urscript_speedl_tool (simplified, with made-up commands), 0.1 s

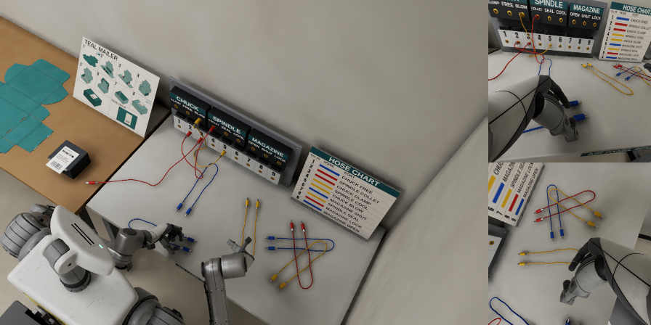R 96 1585 654, -34 55 77, 68 71 -20, 11, tips 16 31 122, 18 70 123, 7 47 80, -11 43 71. L -118 1680 688, 60 76 -23, -36 0 -93, 12, tips 16 -31 122, 18 -71 124, 6 -47 80, -11 -44 72. Base. Camera 1715, 7 84 54, 100 -8 0

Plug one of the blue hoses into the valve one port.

right: speedl(in_tool([0.001, 0.005, -0.003, 0.00, 0.00, 0.00]), a=5)
right: rq_move(228)
right: set_thumb([0.000, 0.000, 0.000])
right: set_index([0.000, 0.000, 0.000])
right: set_middle([0.000, 0.000, 0.000])
right: set_ring([0.000, 0.000, 0.000])
left: speedl(in_tool([-0.006, 0.004, 0.113, 0.00, 0.00, 0.00]), a=5)
left: rq_move(227)
left: set_thumb([0.000, 0.000, 0.000])
left: set_index([0.000, 0.000, 0.000])
left: set_middle([0.000, 0.000, 0.000])
left: set_ring([0.000, 0.000, 0.000])
set_base([0.000, 0.000, 0.00])
